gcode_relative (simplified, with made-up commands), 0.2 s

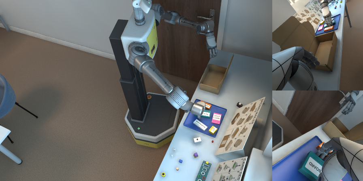R 504 -225 803, 10 0 -99, -1 100 -1, 72, tips 11 7 134, 25 95 135, 7 95 135, -11 96 131. L 498 298 916, 0 0 -100, -49 87 0, 75, tips 11 -5 134, 25 -96 136, 7 -97 135, -11 -97 131. Base. Camera 620 -1324 2587, -29 54 -79, 94 29 -15

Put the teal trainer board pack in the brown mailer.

T1 G91 G1 X-0.7 Y-0.2 Z-2.9 A0.0 B0.0 C0.0 S72.5
T2 G91 G1 X-0.4 Y-0.1 Z0.2 A0.0 B0.0 C0.0 S75.4
